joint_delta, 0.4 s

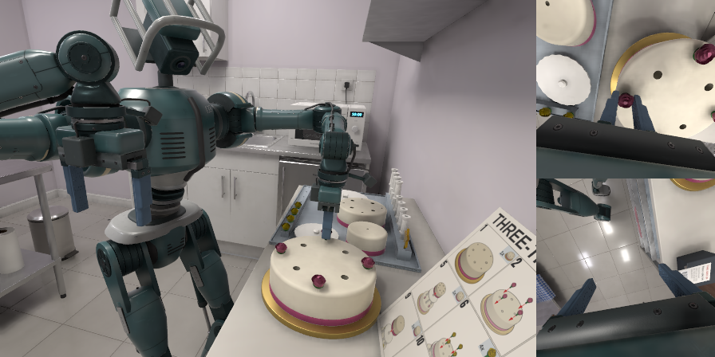R joints 112 78 -82 129 -67 109 -52, 301 -308 253, 0 0 -100, 96 29 0, 110. L joints 94 31 -97 96 93 -85 86, 473 109 106, 1 0 -100, 36 -93 0, 24. Torso joints 427. Base. Camera 724 -501 438, -55 78 -30, 81 59 4

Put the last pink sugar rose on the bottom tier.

L491499496500491508501494 B500500500
